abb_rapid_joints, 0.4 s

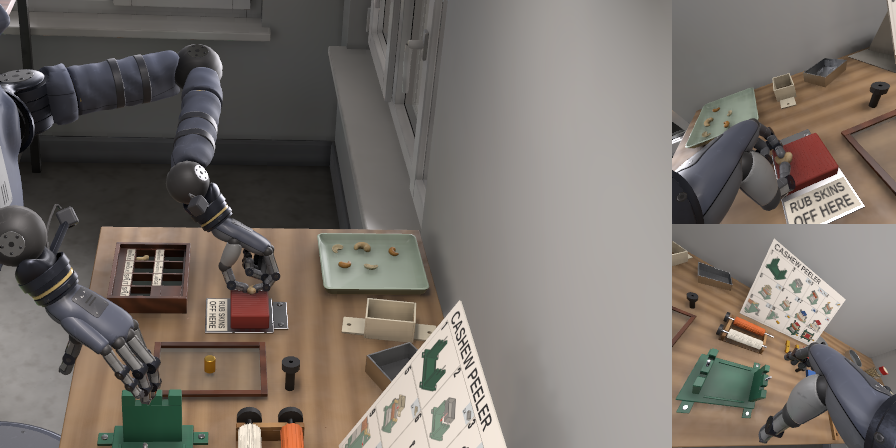R joints 63 70 -27 107 73 -96 25, 502 -404 215, 0 0 -100, 100 0 0, 96, tips 15 -12 123, 21 106 124, 4 106 125, -13 107 122, -28 104 102. L joints 97 41 -109 119 42 -66 119, 546 90 29, 15 -34 -93, -95 -32 -3, 0, tips 18 -35 106, 19 -56 107, 6 -45 63, -10 -43 56, -22 -42 51. Torso joints 554. Base. Camera 988 -1451 1121, -17 85 -51, 97 23 6
T_ROB_R: MoveAbsJ [63.1,70.2,-26.7,107.3,73.2,-96.1,25.2], vmax, fine, tool0;
T_ROB_R: g_MoveTo 96.0;
T_ROB_R: Set_thumb [15.0,-12.0,123.1];
T_ROB_R: Set_index [21.1,105.6,124.2];
T_ROB_R: Set_middle [4.0,106.3,125.3];
T_ROB_R: Set_ring [-12.5,106.7,121.6];
T_ROB_R: Set_little [-28.1,104.4,102.2];
T_ROB_L: MoveAbsJ [97.2,40.7,-108.8,119.0,42.4,-66.0,119.3], vmax, fine, tool0;
T_ROB_L: g_MoveTo 0.4;
T_ROB_L: Set_thumb [18.3,-35.0,105.6];
T_ROB_L: Set_index [18.7,-55.8,107.2];
T_ROB_L: Set_middle [6.4,-44.9,62.5];
T_ROB_L: Set_ring [-10.1,-43.2,55.7];
T_ROB_L: Set_little [-21.9,-41.6,50.9];
Set_torso [553.7];
Set_base [0.0,0.0,0.0];

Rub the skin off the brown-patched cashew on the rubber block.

T_ROB_R: MoveAbsJ [63.2,70.3,-26.6,107.3,73.3,-96.1,25.2], vmax, fine, tool0;
T_ROB_L: MoveAbsJ [95.1,43.0,-107.9,122.4,38.0,-64.9,123.6], vmax, fine, tool0;
T_ROB_L: g_MoveTo 0.0;
T_ROB_L: Set_thumb [18.6,-40.4,103.7];
T_ROB_L: Set_index [19.6,-50.7,104.5];
T_ROB_L: Set_ring [-10.3,-43.5,55.4];
T_ROB_L: Set_little [-21.2,-40.7,51.7];
